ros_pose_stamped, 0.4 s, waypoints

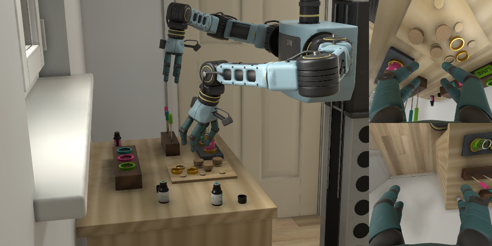R 468 -232 202, 17 -1 -99, 9 100 0, 112, tips 19 -66 131, 19 66 131, -19 66 131, -19 -66 131. L 450 170 77, 22 -27 -94, 77 64 0, 42, tips 18 29 131, 19 -29 131, -19 -29 131, -19 29 131. Base. Camera 684 1572 522, -14 -95 -26, -99 15 -3
right_pose: {position: {x: 0.4682, y: -0.2324, z: 0.2016}, orientation: {x: 0.042, y: 0.995, z: -0.004, w: 0.085}}
right_gripper: {position: 0.1117}
right_thumb: {thumb_x: 0.0186, thumb_y: -0.0659, thumb_z: 0.1311}
right_index: {index_x: 0.0186, index_y: 0.0657, index_z: 0.1312}
right_middle: {middle_x: -0.0186, middle_y: 0.0657, middle_z: 0.1312}
right_ring: {ring_x: -0.0186, ring_y: -0.0657, ring_z: 0.1312}
left_pose: {position: {x: 0.4504, y: 0.1697, z: 0.0770}, orientation: {x: 0.417, y: 0.891, z: -0.075, w: 0.161}}
left_gripper: {position: 0.0421}
left_thumb: {thumb_x: 0.0185, thumb_y: 0.0290, thumb_z: 0.1310}
left_index: {index_x: 0.0186, index_y: -0.0294, index_z: 0.1308}
left_middle: {middle_x: -0.0186, middle_y: -0.0288, middle_z: 0.1310}
left_ring: {ring_x: -0.0186, ring_y: 0.0287, ring_z: 0.1309}
base: {forward: 0.0000, left: 0.0000, turn_left: 0.000}

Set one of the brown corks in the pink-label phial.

right_pose: {position: {x: 0.4683, y: -0.2324, z: 0.2015}, orientation: {x: 0.042, y: 0.995, z: -0.004, w: 0.086}}
left_pose: {position: {x: 0.4572, y: 0.1790, z: 0.0688}, orientation: {x: 0.490, y: 0.851, z: -0.093, w: 0.165}}
left_gripper: {position: 0.0418}
left_thumb: {thumb_x: 0.0185, thumb_y: 0.0288, thumb_z: 0.1310}
left_index: {index_x: 0.0186, index_y: -0.0291, index_z: 0.1307}
left_middle: {middle_x: -0.0186, middle_y: -0.0286, middle_z: 0.1311}
left_ring: {ring_x: -0.0186, ring_y: 0.0284, ring_z: 0.1310}
base: {forward: 0.0000, left: -0.0001, turn_left: 0.000}
